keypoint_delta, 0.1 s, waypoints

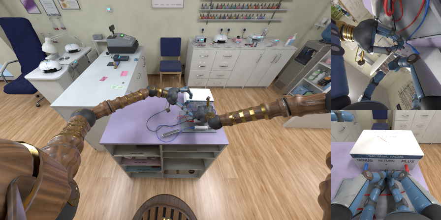R 272 652 628, 0 53 85, 71 60 -37, 5, tips 0 -11 178, 12 0 179, 1 13 180, -12 -1 181. L 180 552 625, 96 26 -3, -26 97 1, 20, tips 0 20 163, 146 0 157, 0 -20 163, -146 0 158. Base. Camera 700, 0 72 69, 100 0 0

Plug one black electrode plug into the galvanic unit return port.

R499501502504502498497497502t500507496i488500493m499487493r515501492 L499501499503494501500502501t500499499i500500500m500500500r500500500 B500500500
